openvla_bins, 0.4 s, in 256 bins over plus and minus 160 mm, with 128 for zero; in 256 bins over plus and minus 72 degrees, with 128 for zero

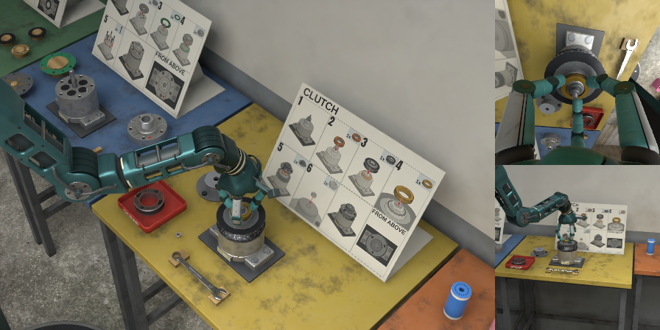R -17 102 1586, -1 69 72, -93 26 -26, 39, tips 0 -30 152, 21 12 151, -25 14 151. Camera 2177, 0 -69 -72

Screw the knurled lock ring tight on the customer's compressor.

128 127 128 128 128 127 74 128 106 137 148 140 139 104 143 142
